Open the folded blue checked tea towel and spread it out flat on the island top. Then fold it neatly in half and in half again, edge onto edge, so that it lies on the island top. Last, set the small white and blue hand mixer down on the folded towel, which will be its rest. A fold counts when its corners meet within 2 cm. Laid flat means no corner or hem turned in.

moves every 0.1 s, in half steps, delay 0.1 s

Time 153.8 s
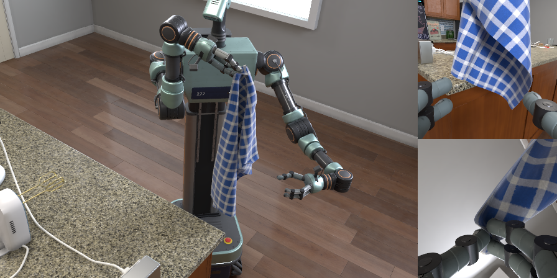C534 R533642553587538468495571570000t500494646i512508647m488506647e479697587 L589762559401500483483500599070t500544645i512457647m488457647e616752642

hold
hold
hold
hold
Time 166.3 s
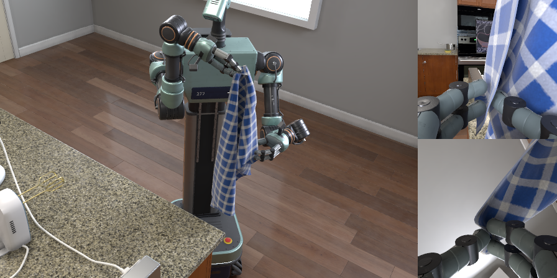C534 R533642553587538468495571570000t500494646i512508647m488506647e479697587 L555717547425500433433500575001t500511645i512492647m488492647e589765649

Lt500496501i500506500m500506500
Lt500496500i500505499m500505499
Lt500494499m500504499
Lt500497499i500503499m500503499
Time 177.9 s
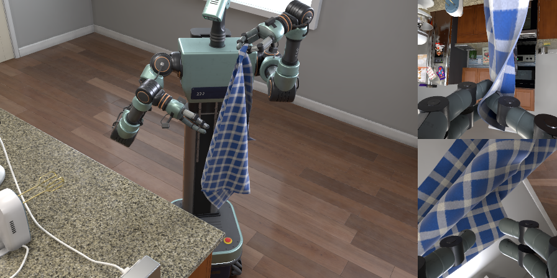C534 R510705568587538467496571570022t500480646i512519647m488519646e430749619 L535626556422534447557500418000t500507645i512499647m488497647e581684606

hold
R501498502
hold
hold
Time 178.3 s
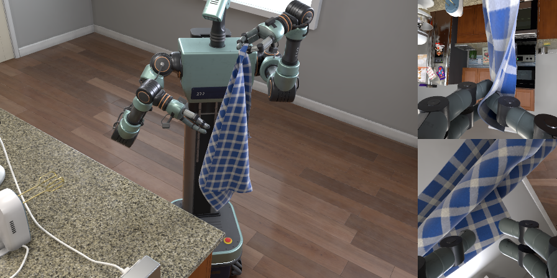C534 R510705568587538468496571570022t500480646i512519647m488519646e431750619 L535626556422534447557500418000t500507645i512499647m488497647e581684606

hold
hold
hold
hold
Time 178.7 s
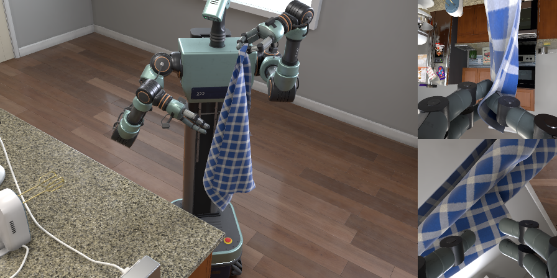C534 R510705568587538467496571570022t500480646i512519647m488519646e431750619 L535626556422534447557500418000t500507645i512499647m488497647e581684606

hold
hold
hold
hold
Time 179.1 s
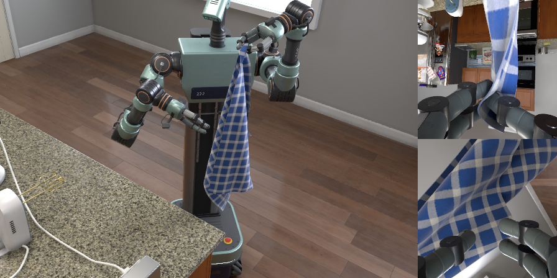C534 R510705568587538467496571570022t500480646i512519647m488519646e431750619 L535626556422534447557500418000t500507645i512499647m488497647e581684606

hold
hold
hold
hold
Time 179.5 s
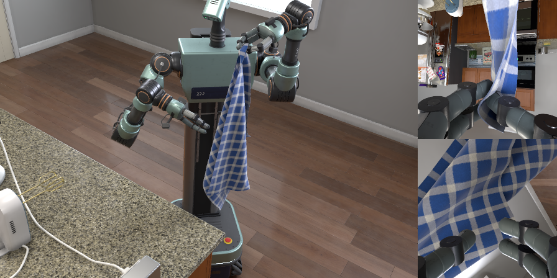C534 R510705568587538467496571570022t500480646i512519647m488519646e431750619 L535626556422534447557500418000t500507645i512499647m488497647e581684606

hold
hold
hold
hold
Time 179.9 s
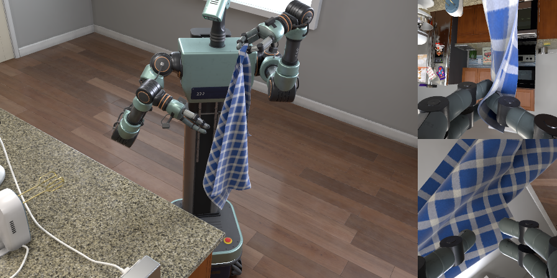C534 R510705568587538467496571570022t500480646i512519647m488519646e431750619 L535626556422534447557500418000t500507645i512499647m488497647e581684606

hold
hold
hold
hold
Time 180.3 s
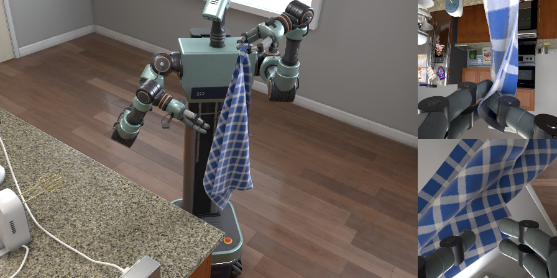C534 R510705568587538467496571570022t500480646i512519647m488519646e431750619 L535626556422534447557500418000t500507645i512499647m488497647e581684606

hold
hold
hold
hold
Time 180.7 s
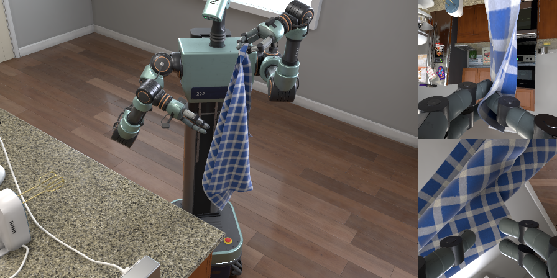C534 R510705568587538467496571570022t500480646i512519647m488519646e431750619 L535626556422534447557500418000t500507645i512499647m488497647e581684606

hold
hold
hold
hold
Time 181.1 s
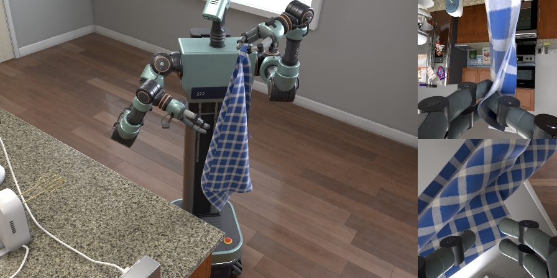C534 R510705568587538467496571570022t500480646i512519647m488519646e431750619 L535626556422534447557500418000t500507645i512499647m488497647e581684606

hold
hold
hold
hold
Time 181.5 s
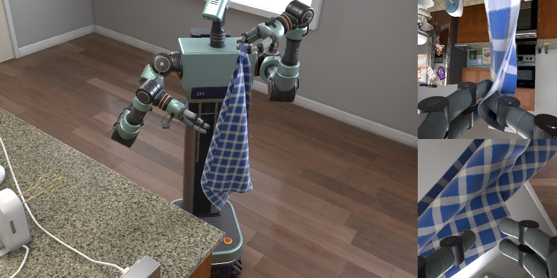C534 R510705568587538467496571570022t500480646i512519647m488519646e431750619 L535626556422534447557500418000t500507645i512499647m488497647e581684606

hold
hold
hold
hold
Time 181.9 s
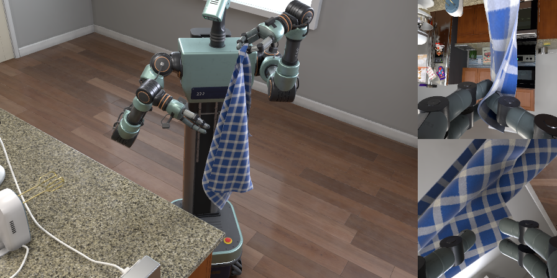C534 R510705568587538467496571570022t500480646i512519647m488519646e431750619 L535626556422534447557500418000t500507645i512499647m488497647e581684606

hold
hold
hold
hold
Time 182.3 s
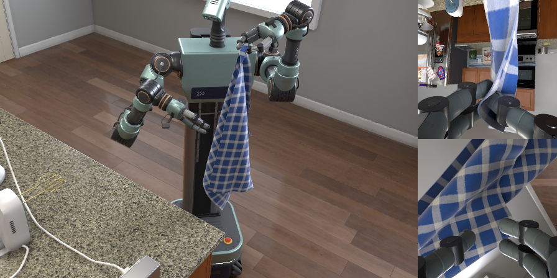C534 R510705568587538467496571570022t500480646i512519647m488519646e431750619 L535626556422534447557500418000t500507645i512499647m488497647e581684606

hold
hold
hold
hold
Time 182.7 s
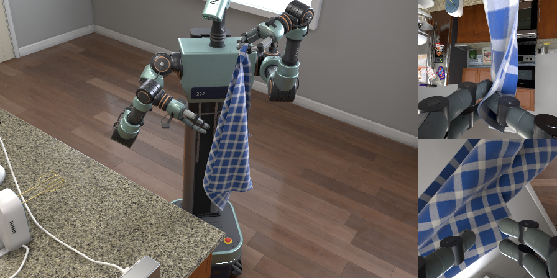C534 R510705568587538467496571570022t500480646i512519647m488519646e431750619 L535626556422534447557500418000t500507645i512499647m488497647e581684606

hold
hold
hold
R499498503
R495498494497504499500t500491500i500509500m500509500
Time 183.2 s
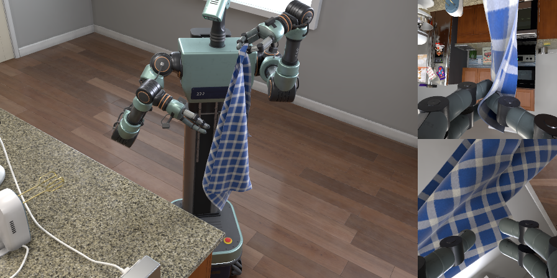C534 R510705568587538467496571570022t500480646i512519647m488519646e431750619 L535626556422534447557500418000t500507645i512499647m488497647e581684606

R486500480496508495500t500488500i500512500m500512500
R474504464497512493500i500510500
R466506452501516488500
R466508448514512478500
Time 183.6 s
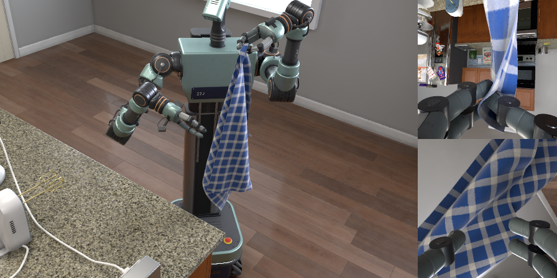C534 R506706561586534461503572569044t500469646i512530647m488530647e425748622 L535626556422534447557500418000t500507645i512499647m488497647e581684606

R466510448525504465500
R468508449533502453500
R468506449539502443500
R467508451541506438500
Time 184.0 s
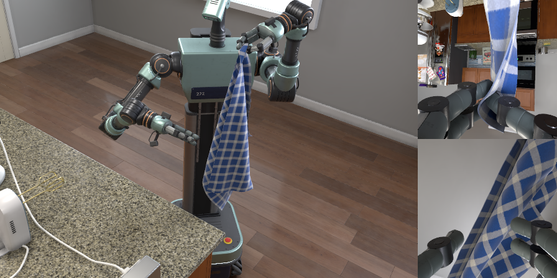C534 R499708549591516462524553582046t500468646i512531647m488531647e417746627 L535626556422534447557500418000t500507645i512499647m488497647e581684606

R465510450541510433500
R468512453540512427500
R472512456540514423500
R475514457542514417500
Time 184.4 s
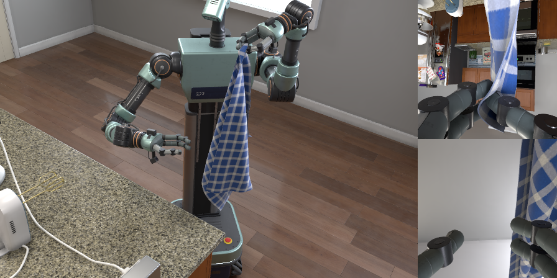C534 R491710538588481456546507589046t500468646i512531647m488531647e418751633 L535626556422534447557500418000t500507645i512499647m488497647e581684606

R476512460541514415500
R479510466541512415500
R481508469540510418500
R482510471541508420500
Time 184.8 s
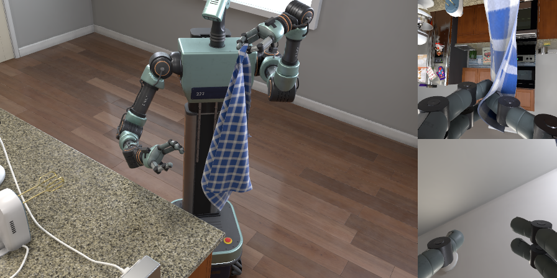C534 R485712528560451437540451577046t500468646i512531647m488531647e431762639 L535626556422534447557500418000t500507645i512499647m488497647e581684606

R482514473542506422500
R484512477539502430500
R486508480536500440500
R489506487526498458500
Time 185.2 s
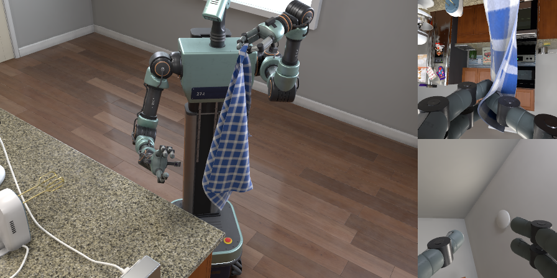C534 R480715522529448420505417556046t500468646i512531647m488531647e446769643 L535626556422534447557500418000t500507645i512499647m488497647e581683606

R493504495516498479500
R495502498512498488500
R495502498511498490500
R493500499508498489500
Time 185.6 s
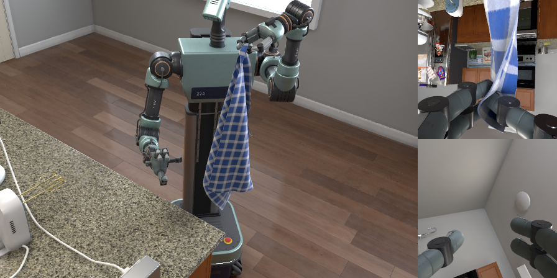C534 R478717520522455414489411544046t500468646i512531647m488531647e450770644 L535626556422534447557500418000t500507645i512499647m488497647e581684606

R493500499510498488500
R494502496514496487500
R494508496523490482500
R494512496532484482500
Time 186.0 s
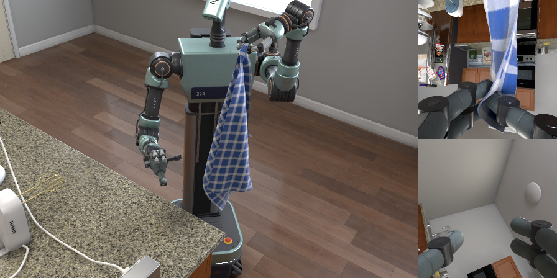C534 R477718518520461410479409535046t500468646i512531647m488531647e450769644 L535626556422534447557500418000t500507645i512499647m488497647e581684606

R490514498534482488500
R488514499534480492500
R490514503535478499500
R494514505538478501500
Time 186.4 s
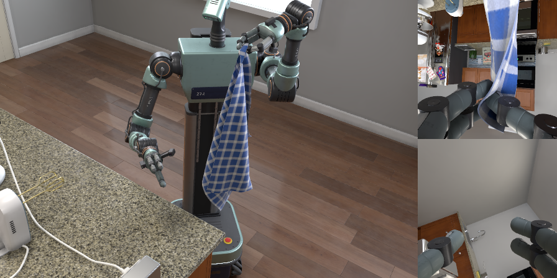C534 R475722517531483406468405507046t500468646i512531647m488531647e439766642 L535626556422534447557500418000t500507645i512499647m488497647e581684606

R497516508539478503500
R499518512539476503500
R502518517538476501500
R504516518539476499500
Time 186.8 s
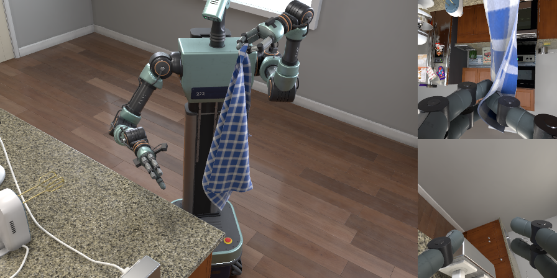C534 R475727519547510412472408474046t500468646i512531647m488531647e424758638 L535626556422534447557500418000t500507645i512499647m488497647e581684606

R505520520544474494500
R507522523544472490500
R508522525546472484500
R509522527546472480500
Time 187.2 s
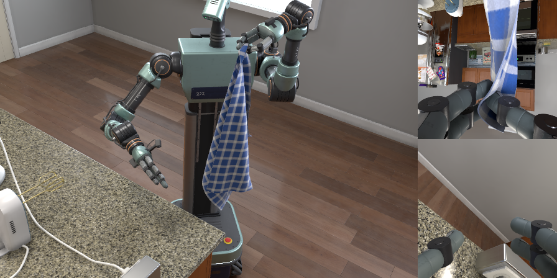C534 R476733523564533430475423441046t500468646i512531647m488531647e417750633 L535626556422534447557500418000t500507645i512499647m488497647e581684606

R507522528544472476500
R507522528544472472500
R510520526541474471500
R510520526540474467500
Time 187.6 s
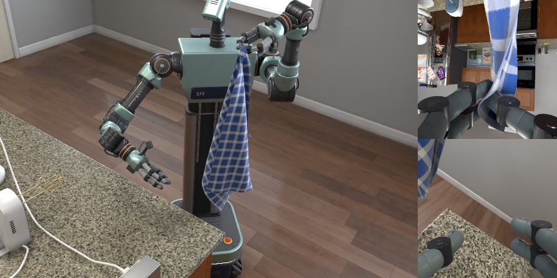C534 R478738529582537457478452415046t500468646i512531647m488531647e417747628 L535626556422534447557500418000t500507645i512499647m488497647e581684606

R512516525537476462500
R512514525534478461500
R510518524530480465500
R510524524526480472500
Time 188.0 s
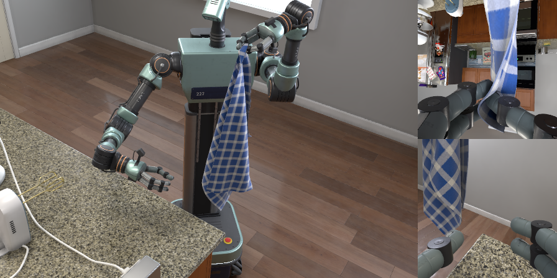C534 R480742535596521481485482403046t500468646i512531647m488531647e423748624 L535626556422534447557500418000t500507645i512499647m488497647e581684606

R512530525523478482500
R513530527516476492500
R511520528511478495500
R510510524507484497500
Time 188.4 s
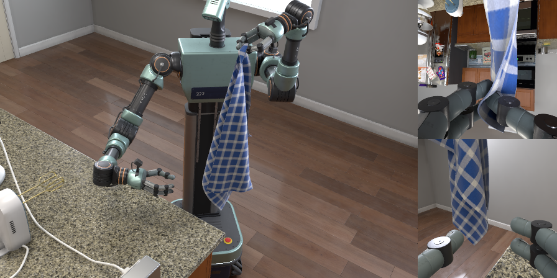C534 R482748540599510500500497400046t500468646i512531647m488531647e429750620 L535626556422534447557500418000t500507645i512499647m488497647e581684606

R507502514504492498500
R503498507500496500500
hold
hold
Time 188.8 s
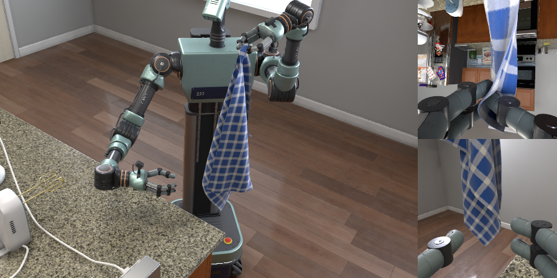C534 R483749543599508506506500400046t500468646i512531647m488531647e431750619 L535626556422534447557500418000t500507645i512499647m488497647e581684606

hold
R507500497 L504498503500506500500
R514500491 L504498503500510500500
R518502487 L505498502500512500500
R522502485 L504498500500514500500
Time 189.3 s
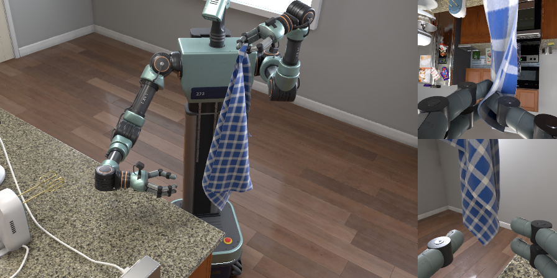C534 R484749541599509506506500400046t500468646i512531647m488531647e433749617 L535626556421534450554500416000t500507645i512499647m488497647e582683606

R523502482 L504498500500516500500
R525504479 L505498502500518500500
R527504478 L505496502498518501500
R529504477 L505498502498520501500
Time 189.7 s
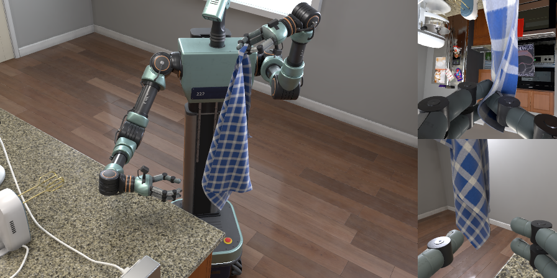C534 R489751537599509506507500400046t500468646i512531647m488531647e438748613 L536627555415534459543500410000t500507645i512499647m488497647e585681606

R526504481501502502500 L505498502500518500500
R524504481 L504498500500518500500
R521502483 L504498503500516500500
R518502487 L502498504500512500500
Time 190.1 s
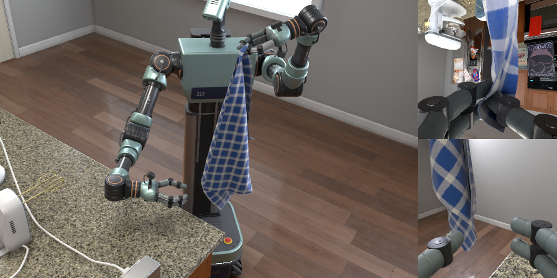C534 R494752532599509506506500400046t500468646i512531647m488531647e443745608 L536626555410534472530500405000t500507645i512499647m488497647e587677607

R515500490 L502498504500510500500
R512500492 L504498503500508500500
R507500497 L502498504500506500500
hold
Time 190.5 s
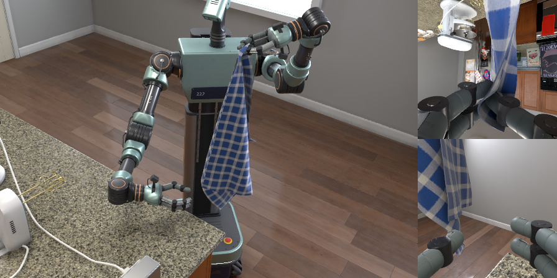C534 R497753529599509506506500400046t500468646i512531647m488531647e447743605 L536626555408534479522500403000t500507645i512499647m488497647e588675608

R502496504
hold
L502498504
hold
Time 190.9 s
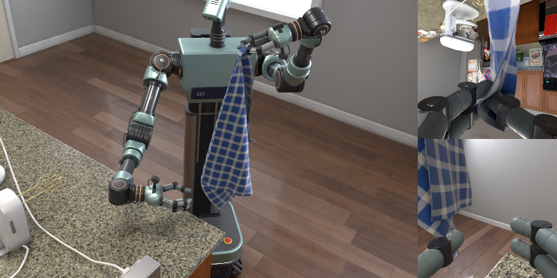C534 R498753528599509506506500400046t500468646i512531647m488531647e447742605 L536626555408534480521500402000t500507645i512499647m488497647e588674608

hold
hold
hold
hold
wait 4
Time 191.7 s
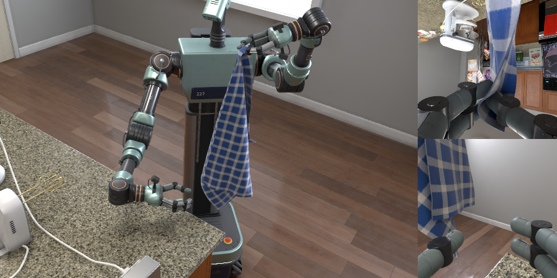C534 R498753528599509506506500400046t500468646i512531647m488531647e447742605 L536626555408534480521500402000t500507645i512499647m488497647e588674608

hold
hold
hold
hold
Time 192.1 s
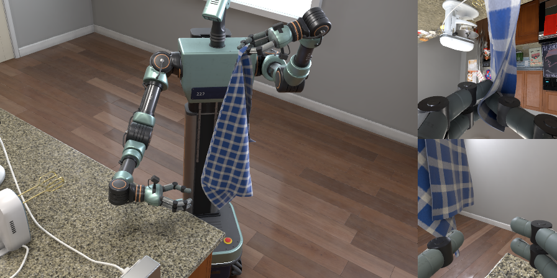C534 R498753528599509506506500400046t500468646i512531647m488531647e447742605 L536626555408534480521500402000t500507645i512499647m488497647e588674608

hold
hold
hold
hold
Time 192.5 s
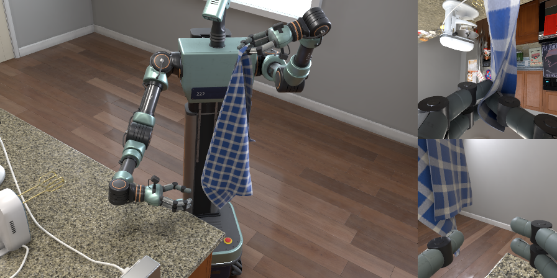C534 R498753528599509506506500400046t500468646i512531647m488531647e447742605 L536626555408534480521500402000t500507645i512499647m488497647e588674608

hold
hold
hold
hold
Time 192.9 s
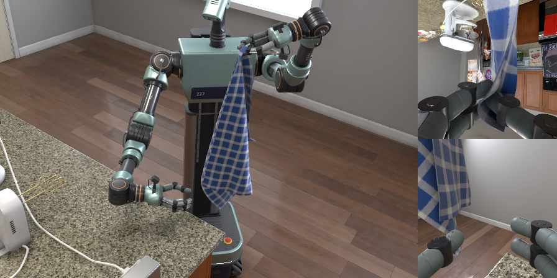C534 R498753528599509506506500400046t500468646i512531647m488531647e447742605 L536626555408534480521500402000t500507645i512499647m488497647e588674608

hold
hold
R503498505498502501500
R507496519498508501500
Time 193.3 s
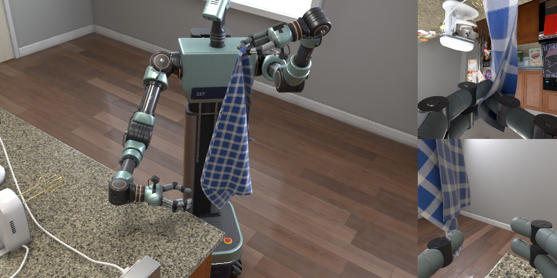C534 R498753528599509506506500400046t500468646i512531647m488531647e447742605 L536626554408534480521500402000t500507645i512499647m488497647e588674608

R512494534499516498500
R516490548499522498500
R518488556498526496500
R518490551500522496500
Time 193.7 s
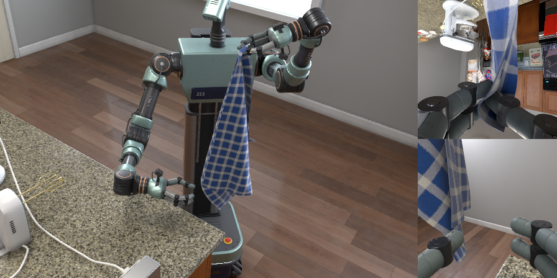C534 R500752535599509492492499400046t500468646i512531647m488531647e443753617 L536626554408534480521500402000t500507645i512499647m488497647e588674608

R517492540500516496500
R511494523499510498500
R504496509
hold
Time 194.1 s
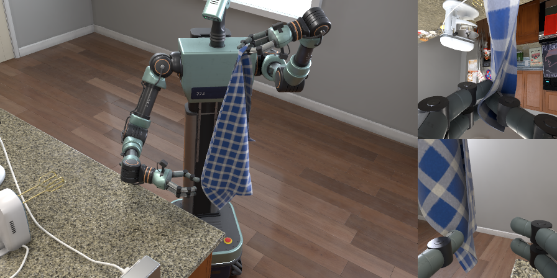C534 R503751542598507481481500402046t500468646i512531647m488531647e438761631 L536626555408534480521500402000t500507645i512499647m488497647e588674608

hold
hold
hold
hold
hold
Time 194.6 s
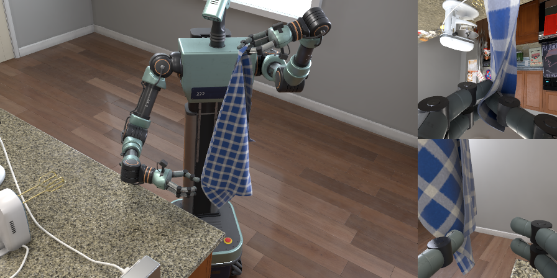C534 R503751542598507482482500402046t500468646i512531647m488531647e438761631 L536626555408534480521500402000t500507645i512499647m488497647e588674608

hold
hold
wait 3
R512496507
R525494510
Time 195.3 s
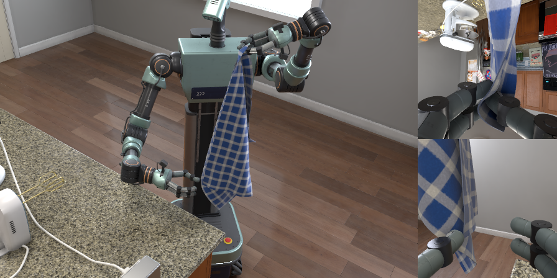C534 R503751542598507482482500402046t500468646i512531647m488531647e438761631 L536626555408534480521500402000t500507645i512499647m488497647e588674608

R531492509
R531492505500502500500
R530492499
R529496490
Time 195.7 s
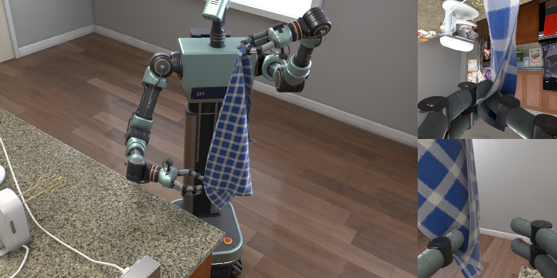C534 R509750543598507481481500402046t500468646i512531647m488531647e442763631 L536626555408534480521500402000t500507645i512499647m488497647e588674608

R527498487
R525498488
R514498493
hold
